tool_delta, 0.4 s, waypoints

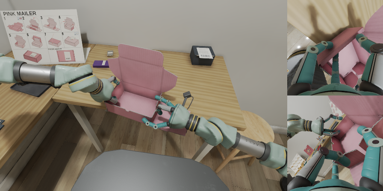R 29 446 342, -88 3 48, 11 98 14, 90, tips 0 27 100, 64 31 147, -52 31 147. L -142 482 426, 18 87 47, 30 -50 81, 46, tips 0 66 146, 16 -5 147, -10 -4 145. Base. Head 8 48. Camera 1337, 0 75 67, 100 0 0

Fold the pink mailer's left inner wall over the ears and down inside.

R500507499499500504504t500500500i501516497m503500500 L502499503500500500485t500500500i497500499m506502497 B500500500 E504499
